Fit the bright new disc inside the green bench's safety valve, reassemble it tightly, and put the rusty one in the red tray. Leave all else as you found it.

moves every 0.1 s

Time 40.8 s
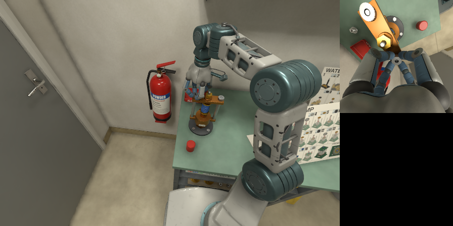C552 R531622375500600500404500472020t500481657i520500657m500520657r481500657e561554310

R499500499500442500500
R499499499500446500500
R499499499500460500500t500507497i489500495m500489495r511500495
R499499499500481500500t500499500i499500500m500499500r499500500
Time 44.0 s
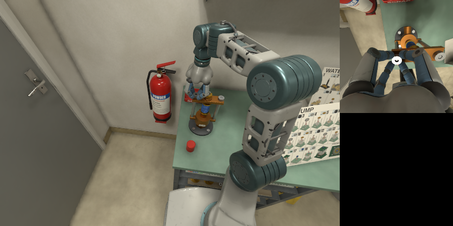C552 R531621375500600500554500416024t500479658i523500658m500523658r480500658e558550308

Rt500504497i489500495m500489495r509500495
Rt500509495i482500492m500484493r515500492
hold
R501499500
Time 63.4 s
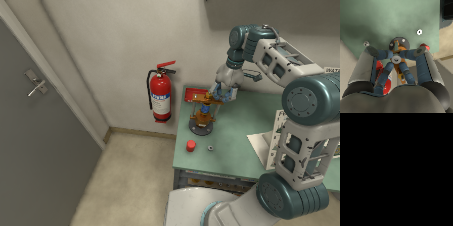C552 R560621371500600500402500482030t500475656i525500657m500524657r476500657e576553300

R500500500500560500500t500499501e501503501
R500500500500560500500t500499501
R501500499500560500500
R500500501500560500500
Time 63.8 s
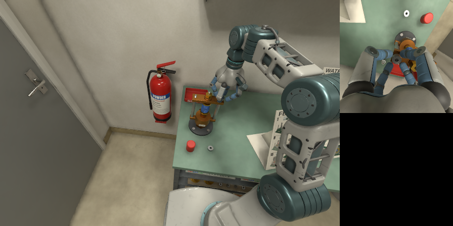C552 R560621371500600500424500565033t500474657i526500657m500526657r474500657e576554301

R499500501500560500500r499500500
R500500500500560500500
R500500500500560500500
R500500500500560500500
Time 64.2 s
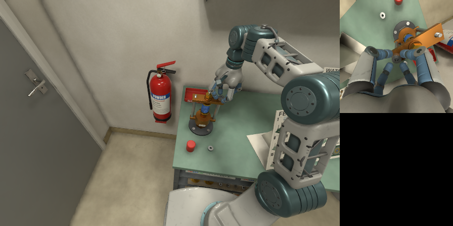C552 R560621371500600500504500600033t500474658i526500657m500526657r473500657e575553301

R500500499500560500500
R500500500500560500500
R500500500500560500500e501501500
R500500500500560500500
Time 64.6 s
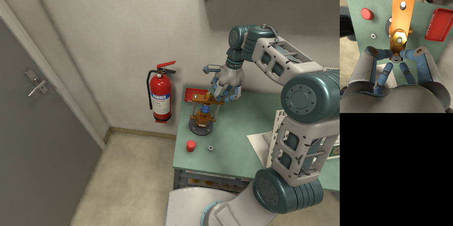C552 R560621371500600500573500568033t500474658i526500657m500526657r473500657e575553301

R501499499501560500500
R500499500501560500500
R499500500500560500500
R500500501500561500500
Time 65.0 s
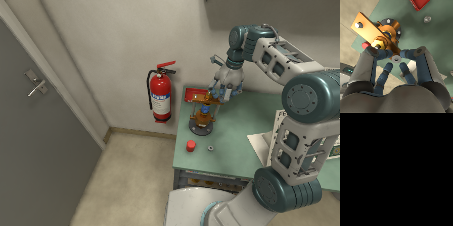C552 R560621371500600500597500475033t500474658i526500657m500526657r473500657e575552300

R500501500500560500500t500505500i495500500m500496500r504500500
R500503500500556500500e501501500
R500505500500549500500t500505500i495500500m500496500r504500500
R501505499500530500500t500505500i495500500m500496500r504500500
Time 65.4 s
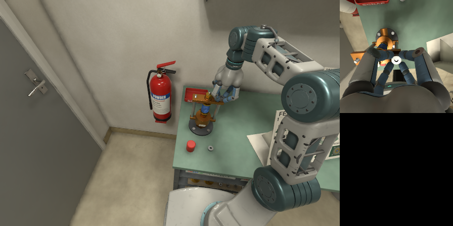C552 R560622371500600500547500412025t500478658i522500658m500522657r477500657e575552301

R500502500500511500500t500501500i495500500m500496500r504500500
Ri500500499m500501500r502500500
Rt500507497i491500496m500493497r507500497
R500501500500496500500t500512494i484500491m500485492r515500492
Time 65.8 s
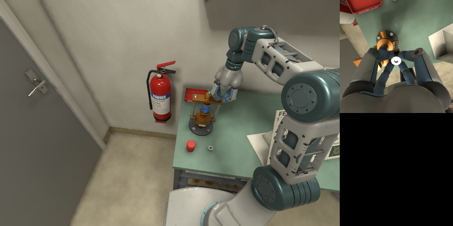C552 R560622371500600500538500407023t500479658i520500658m500521657r479500658e575551301

R500501499500479500500i484500492
R500500499500459500500
R500500499500447500500t500511495i484500492m500485493r514500493
R500500499500442500500t500512494i482500491m500483492r516500492
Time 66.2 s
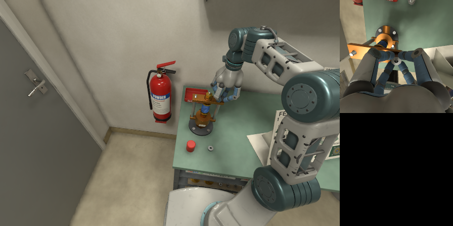C552 R560623371500600500578500438021t500480657i519500657m500520657r480500657e575552300

R500500499500440500500t500514494i480500490m500481491r518500491
R500500499500439500500t500514493i479500489m500480490r519500490e502504501
R500500499500439500500
R501500499500440500500
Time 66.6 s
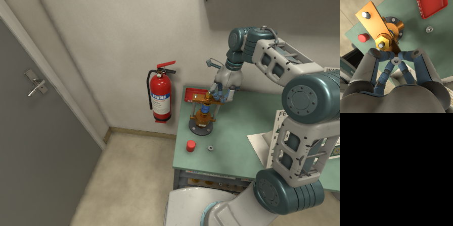C552 R560622371500600500597500523020t500481657i519500657m500520657r480500657e575552300

R501500500499440500500
R501500500499440500500
R501500500500440500500
R501500500500440500500
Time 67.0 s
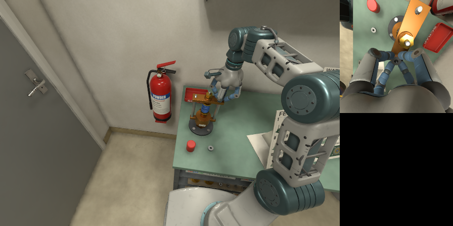C552 R560622371500600500553500585020t500481657i519500657m500520657r480500657e575553301

R501500500500440500500
R501500500500440500500e502504500
R501500500500439500500
R500500500500439500500
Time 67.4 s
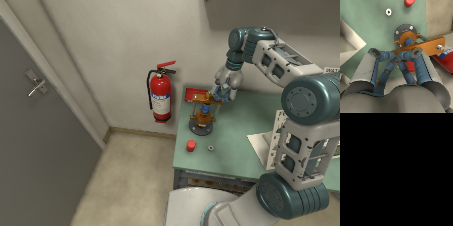C552 R560622371500600500467500594020t500481657i519500657m500520657r480500657e576554301

R500500500500440500500
R500500500500440500500
R500500500500440500500
R500500500500440500500
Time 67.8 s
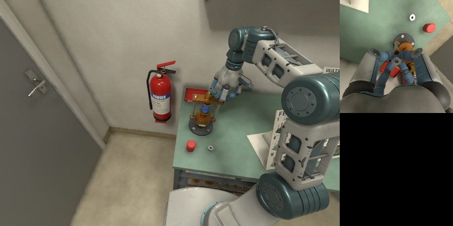C552 R560622371500600500406500533020t500481657i519500657m500520657r480500657e576554301

R500500500501440500500
R500500500501440500500
R500500500500443499500
R500500500500451499500t500510495i484500492m500484492r515500493e500504499
